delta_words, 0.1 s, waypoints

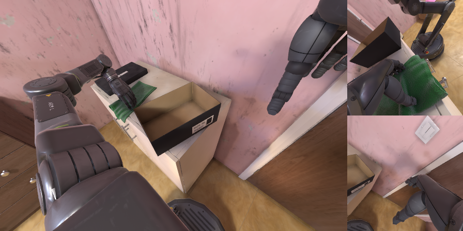R 167 139 165, 0 100 0, 68 0 73, 96, tips 15 -12 123, 21 106 124, 4 106 125, -13 107 122, -28 104 102. L -321 464 510, 0 100 0, -71 0 71, 88, tips 15 5 124, 21 -98 124, 4 -98 124, -13 -95 122, -28 -95 107. Camera 483, -8 76 65, 99 11 0

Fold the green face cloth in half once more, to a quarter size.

R right 1 tipaway 0 L right 1 down 1 near 1 tipaway 0 close 28t500482502i500512502m500509501r500507500l500505502
